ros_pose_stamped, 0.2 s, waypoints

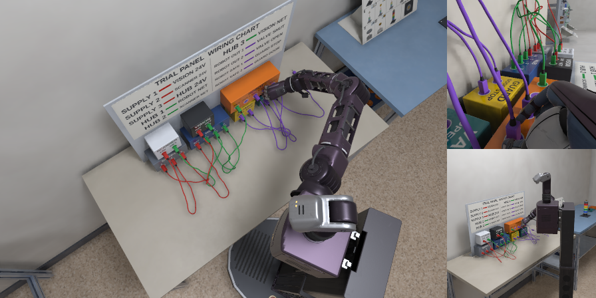R 361 -571 153, 64 -34 -69, 42 91 -7, 13, tips 15 22 104, 14 57 106, 5 38 53, -9 36 48, -19 35 44. Base. Camera 202 189 1322, 17 -34 -92, -91 -42 -1
pose: {position: {x: 0.3606, y: -0.5711, z: 0.1534}, orientation: {x: 0.183, y: 0.900, z: -0.114, w: 0.378}}
gripper: {position: 0.0132}
thumb: {thumb_x: 0.0150, thumb_y: 0.0216, thumb_z: 0.1043}
index: {index_x: 0.0136, index_y: 0.0572, index_z: 0.1059}
middle: {middle_x: 0.0054, middle_y: 0.0376, middle_z: 0.0535}
ring: {ring_x: -0.0088, ring_y: 0.0357, ring_z: 0.0479}
little: {little_x: -0.0186, little_y: 0.0352, little_z: 0.0436}
base: {forward: 0.0000, left: 0.0000, turn_left: 0.000}

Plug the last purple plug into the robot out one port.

pose: {position: {x: 0.3433, y: -0.5622, z: 0.1800}, orientation: {x: 0.183, y: 0.900, z: -0.114, w: 0.379}}
gripper: {position: 0.0169}
thumb: {thumb_x: 0.0133, thumb_y: 0.0187, thumb_z: 0.1043}
index: {index_x: 0.0128, index_y: 0.0599, index_z: 0.1049}
middle: {middle_x: 0.0054, middle_y: 0.0364, middle_z: 0.0611}
ring: {ring_x: -0.0088, ring_y: 0.0344, ring_z: 0.0537}
little: {little_x: -0.0176, little_y: 0.0328, little_z: 0.0487}
base: {forward: -0.0002, left: 0.0001, turn_left: 0.000}
